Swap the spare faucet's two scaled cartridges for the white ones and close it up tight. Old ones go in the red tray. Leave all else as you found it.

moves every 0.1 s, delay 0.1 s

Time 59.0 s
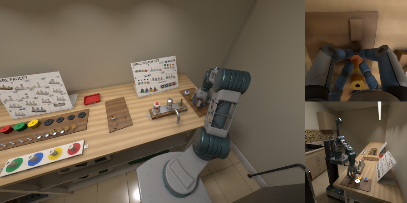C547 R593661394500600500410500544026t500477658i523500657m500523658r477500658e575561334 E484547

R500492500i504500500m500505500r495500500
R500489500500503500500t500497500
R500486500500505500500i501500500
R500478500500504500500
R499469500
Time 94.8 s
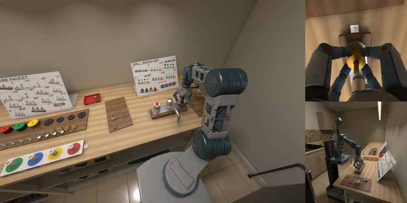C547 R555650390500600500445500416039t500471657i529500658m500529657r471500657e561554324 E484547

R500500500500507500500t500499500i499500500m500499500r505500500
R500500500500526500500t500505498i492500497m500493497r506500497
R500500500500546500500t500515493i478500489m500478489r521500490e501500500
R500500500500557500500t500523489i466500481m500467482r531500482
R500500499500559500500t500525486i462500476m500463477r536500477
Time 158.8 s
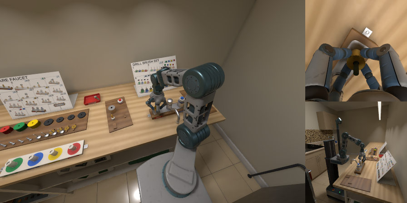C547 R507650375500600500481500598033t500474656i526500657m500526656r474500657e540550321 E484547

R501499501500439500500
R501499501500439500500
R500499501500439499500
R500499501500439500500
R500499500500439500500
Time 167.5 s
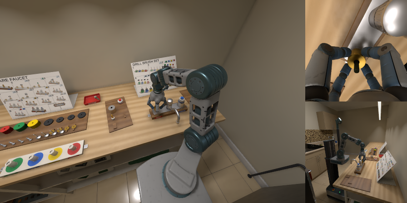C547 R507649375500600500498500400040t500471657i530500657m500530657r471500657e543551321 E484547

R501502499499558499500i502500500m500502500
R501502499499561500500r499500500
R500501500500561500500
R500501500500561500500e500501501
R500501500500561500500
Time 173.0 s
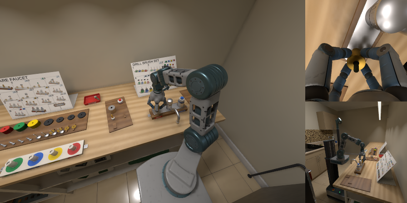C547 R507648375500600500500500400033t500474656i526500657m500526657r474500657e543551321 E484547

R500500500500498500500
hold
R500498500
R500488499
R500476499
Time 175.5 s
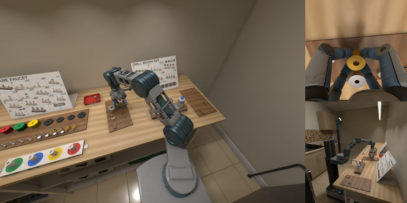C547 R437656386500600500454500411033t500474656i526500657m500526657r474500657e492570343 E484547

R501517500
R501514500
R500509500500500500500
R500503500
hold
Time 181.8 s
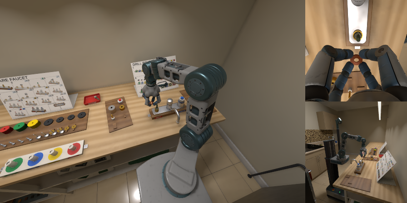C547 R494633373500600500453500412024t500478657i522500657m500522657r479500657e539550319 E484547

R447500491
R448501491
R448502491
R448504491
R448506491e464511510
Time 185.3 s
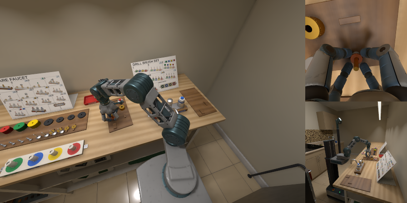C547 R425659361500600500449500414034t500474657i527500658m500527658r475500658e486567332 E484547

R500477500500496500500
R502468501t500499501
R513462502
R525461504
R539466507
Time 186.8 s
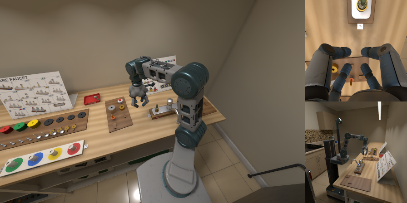C547 R480631370500600500453500412038t500472658i528500658m500529658r471500658e532551322 E484547

R553505509
R547509508
R537514507
R521519504
R507521501
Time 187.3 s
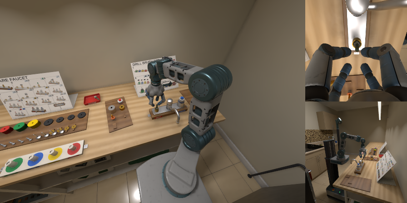C547 R505634375500600500453500412038t500472658i528500658m500529658r471500658e544550318 E484547

R500520500
R500517500
R500510500
hold
hold
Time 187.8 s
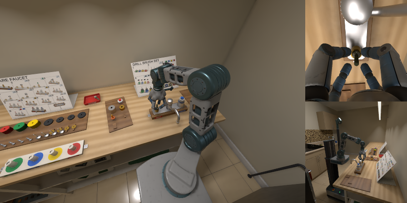C547 R508644375500600500453500412038t500472658i528500658m500529658r471500658e544550320 E484547

hold
Rt500506500i494500500m500494500r506500500
hold
Rt500506500m500494500r506500500
Rt500506500i494500500m500494500r506500500
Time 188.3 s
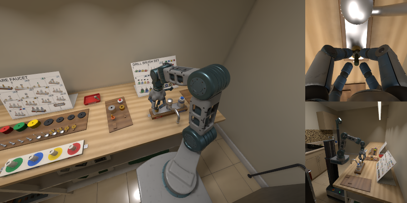C547 R507644375500600500453500412028t500477658i524500658m500524658r476500658e544550320 E484547

Rt500506500i494500500m500494500r506500500
Rt500506500i494500500m500494500r506500500
Rt500507500i494500500m500494500r506500500
Rt500506500i494500500m500494500r506500500
Rt500507499i494500499m500494499r506500499
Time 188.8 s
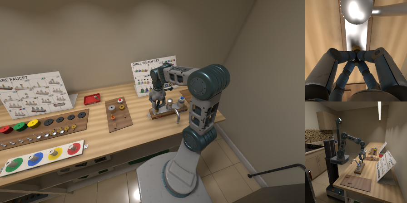C547 R507644375500600500453500412011t500486658i516500658m500516658r484500658e544550320 E484547

Rt500507499i494500499m500494499r506500499
Rt500501499i499500499m500499499r506500499
Rt500510494i485500492m500485492r514500492
Rt500519487i472500481m500471481r527500482
Rt500521487i470500480m500469480r528500480
R500499500t500518489i473500482m500472482r525500483
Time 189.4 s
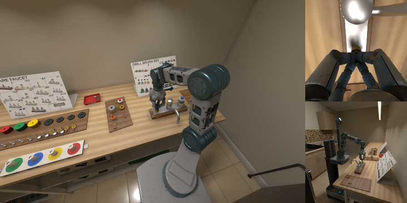C547 R507644375500600500453500412004t500490657i512500657m500513658r489500657e544550320 E484547

R500492500
R498485500501502500500m500472481
R485479500503516501500
R469478499504531502500
R454482500505541504500t500518489i471500481m500470480r526500482
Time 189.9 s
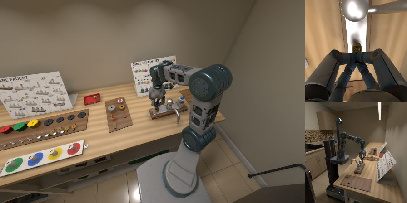C547 R505638375499600502445501416003t500490657i512500657m500513658r490500657e544550318 E484547

R447488501505545506500t500521487i468500477m501467476r529500478
R444492501504546508500t500523485i465500474m501464473r532500475
R444495502504546510500t500524484i464500472m501463471r533500474e476503509
R444497503503546511500m501463471
R445498503501546513500m501463471
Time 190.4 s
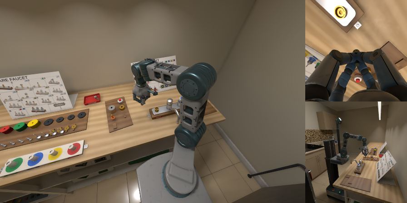C547 R478632376494599513402496481003t500491657i512500657m500513658r490500657e533550320 E484547

R444499505500546514500
R444500506499545515500
R445500506498545517500
R445501507497545518500
R445502509496544518500
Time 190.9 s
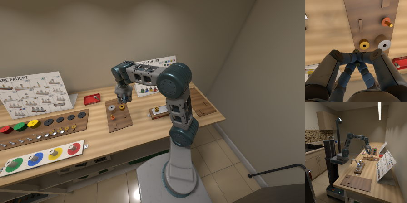C547 R445631379483596522429472565003t500491657i512500657m500513658r490500657e513553325 E484547

R445503510495544518500
R445504511493543520500
R446505512492543521500t501523485i464501472m501463471r533501474
R447505514491542521500i464501472m501463471r533501474e466518510
R447506515490542521500i464501472m501463471r533501475e465521510
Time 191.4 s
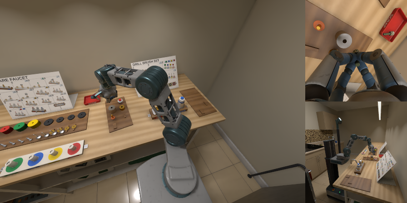C547 R419633384472592528499470595003t500491657i512500657m500513658r490500657e497559329 E484547

R448507517489541522500i464501472m502463471r533501475e466522510
R448508520489540523500t501523485i464501472m502463471r533501475e463524511
R449509522488540523500t501523485i463501472m502463471r533501475
R450509524486540524500t501523485i463501472m502463471r533501475
R453510526486538524500t501523485i463501472m502463471r533501475
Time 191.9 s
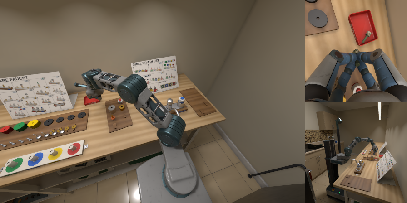C547 R391637393462586534571503570003t500491657i512500657m500513658r490500657e477571334 E484547

R459511527487534522500t501523485i464501472m502463471r533501475
R472508520491524516500t501523485i463501472m502463471r533501475
R485504512495514510500t501523485i463501472m502463471r533501475
R493501508498508506500t501523485i463501472m502463471r533501475
R494502507498506504500t501521487i466501475m502465474r530501478
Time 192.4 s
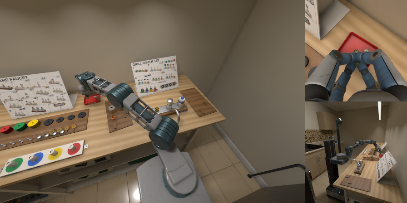C547 R372641403455580539589539523003t500491657i512500657m500513658r490500657e462585339 E484547

R496502505499503503500t501516491i472502481m503472481r523502484
Ri472502481m503471480r523502484
Rt501516490i472502481m503471480r523502484
Rt501516490i472502481m503471480r524502484
Rt501516490i472502481m503471480r524502484
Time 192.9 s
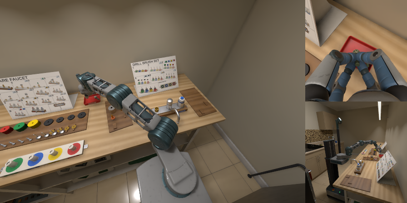C547 R370641405453579540588544518003t500490657i512500657m500513658r490500657e461587339 E484547

R500500500t501516491i472502481m503471480r524502484
R497503503t501516491i472502481m503471480r524502484
R491508508t501516491i472502481m503471480r524502484
R488515510t501516491i472502481m503471480r524502484
R490522509t501516491i472502481m503471480r524502484
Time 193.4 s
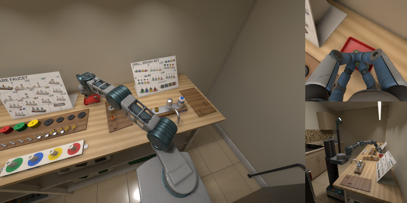C547 R369643407453579540588544518003t500490657i512500657m500513658r490500657e459590340 E484547

R494526506t501516491i472502481m503471480r524502484
R498527503t501517490i470502479m503469478r525502483
R499524500t501516491i472502481m503471480r523502484
R500519500t501516491i472502481m503471480r523502485
R500511500500500500500t501516491i472502481m503471480r523502485
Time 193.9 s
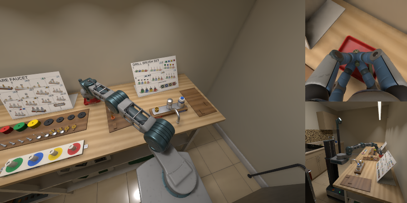C547 R366656410453579540588543518003t500490657i512500657m500513658r490500657e455598342 E484547

R500505500t501516491i472502481m503471480r523502485
Rt501516491i472502481m503471480r523502485
Rt501517490i470502479m503469478r525502483
Rt501519488i467502476m503466475r528502480
Rt501510494i482501489m502481489r515501491
R500501500501499499500t500500501i501500500m500501500r499500500
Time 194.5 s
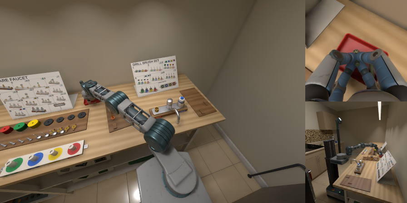C547 R366658410453579540588543518003t500491657i512500657m500513658r490500657e454600342 E484547

R500501500501497498500t500498500i502500500m500502500r498500500
R500501500501497498500t500496500i504500500m500504500r496500500
R501499500501498499500t500488499i510500499m500509499r490500499
R502495498t500484499i515500499m500513499r486500500
R504491497500501501500t500489500i509500500m500508499r490500500
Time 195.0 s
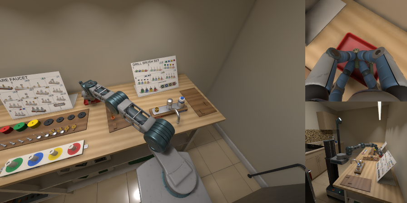C547 R366658409453579540589541522019t500482657i519500657m500520658r482500657e454600342 E484547

R504490496498503501500m500503500
R505486496498504502500e507491499
R507483495t500501500i499500500
R511480492503493495500
R515480487509478486500
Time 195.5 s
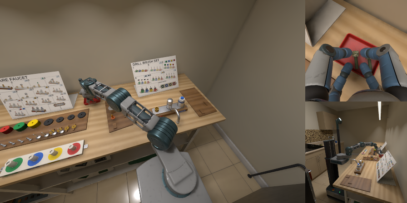C547 R369651407453579540588543519032t500474657i526500657m500525657r475500657e458594341 E484547

R518482483513467479500
R521483483514463477500
R522484483514461478500
R521485482513461479500
R522485482512461479500
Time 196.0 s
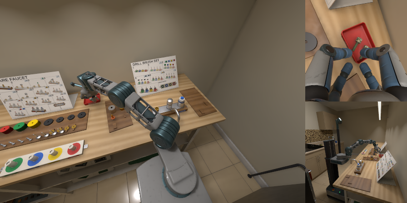C547 R379642398460585534567502574031t500475657i526500657m500525657r475500657e465582338 E484547

R522487481512460479500
R522489481511459480500
R523490481510459481500
R524491481508458482500
R524492481508458482500
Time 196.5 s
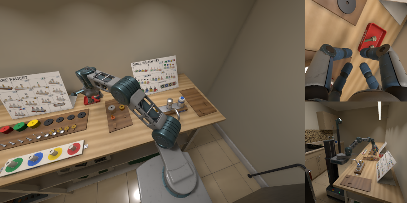C547 R391636388469591527496471596031t500475657i526500657m500525657r475500657e472572334 E484547

R524493481507457483500
R523494480506457484500
R524496481505457485500
R525498480505456485500e514493496
R525500480504456486500
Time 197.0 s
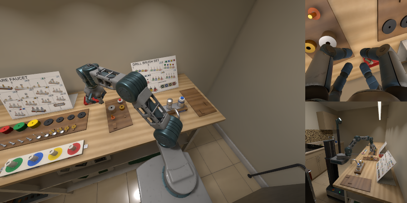C547 R404633378479596518423472558031t500475657i526500657m500525657r475500657e479565331 E484547

R525501481503456487500
R524504481502456488500
R523506480501455488500
R523509481500455489500
R522513483499455490500
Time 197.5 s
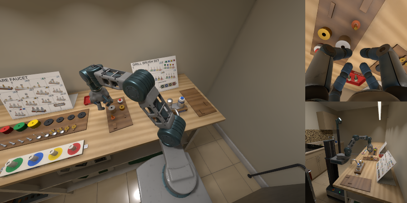C547 R417635367489599510402491481031t500475657i526500657m500525657r475500657e487561329 E484547

R519517485499455491500
R516522488498455492500
R511523491497460494500
R506520496497469495500
R503512499498481497500
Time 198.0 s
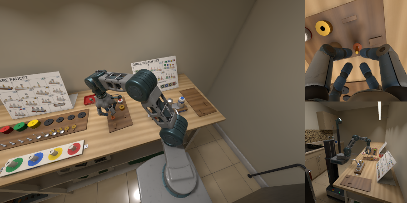C547 R425645361498600502443500418031t500475657i526500657m500525657r475500657e489561329 E484547

R500505499499492499500
hold
hold
R500510500
R500519500
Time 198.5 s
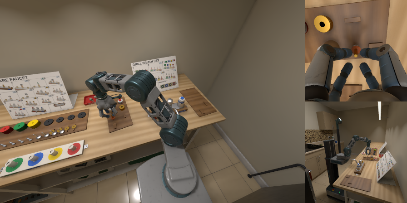C547 R425648361500600500453500412031t500475657i526500657m500525657r475500657e488563330 E484547

R501522500
R500518500
R500511500
hold
hold
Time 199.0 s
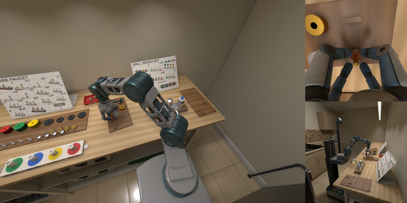C547 R426657361500600500453500412031t500475657i526500657m500525657r475500657e486565331 E484547

hold
R500500500t500504500i496500500m500495500r504500500
hold
Rt500504500i496500500m500495500r504500500
Rt500504500i496500500m500495500r504500500
Rt500504500i496500500m500495500r504500500
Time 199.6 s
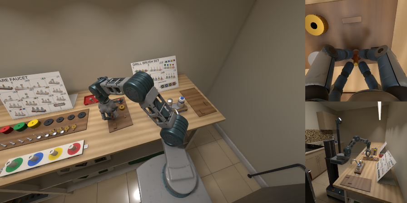C547 R426657361500600500453500412022t500479657i522500657m500520657r479500657e486565331 E484547

Rt500504500i496500500m500495500r504500500
Rt500504500i495500500m500495500r504500500
Rt500504500i495500500m500495500r504500500
Rt500504500i495500500m500495500r504500500
Rt500504500i495500500m500495500r504500500
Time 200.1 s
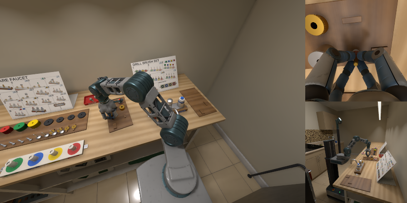C547 R426657361500600500453500412009t500485657i515500657m500513658r485500657e486565331 E484547

Rt500499500i495500500m500500499r504500500
Rt500499500i499500500m500500499r502500500
Rt500505498i495500497m500492496r505500497
Rt500509496i489500493m500486493r511500494
Rt500511495i484500491m500482491r515500491
hold
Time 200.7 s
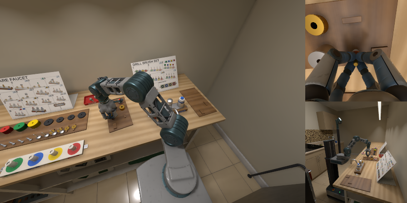C547 R426657361500600500453500412005t500487657i512500657m500511657r488500657e486565331 E484547

R500495500i486500492m500484492
R500488500m500484491
R500480500
R500475500
R507470501
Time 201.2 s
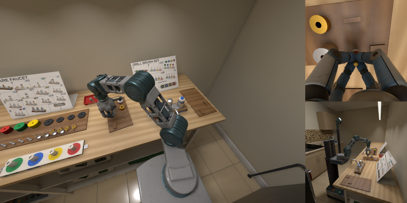C547 R426651361500600500453500412004t500487657i512500657m500511657r488500657e487564330 E484547

R520464504
R535465506
R546472508
R552480509e545488496
R554485510
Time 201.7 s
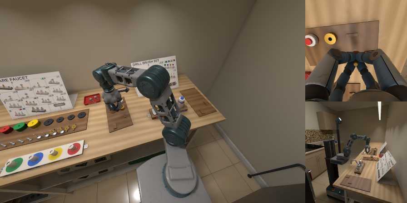C547 R441635363500600501453500412004t500487657i512500657m500511657r488500657e500556328 E484547

R556489510
R555492509
R556494509t500510495r513500493
R557496510
R556498510
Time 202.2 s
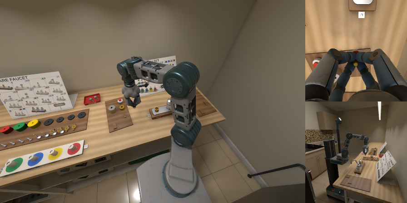C547 R470630368499600500453500412004t500487657i512500657m500511657r488500657e523551324 E484547

R556500510
R556502510
R556505510
R549508508
R536510506
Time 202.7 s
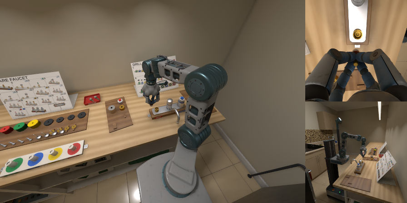C547 R500631374500600500453500412004t500487657i512500657m500511657r488500657e541549318 E484547

R521509504
R508505502
hold
Ri487500493m500483490
hold
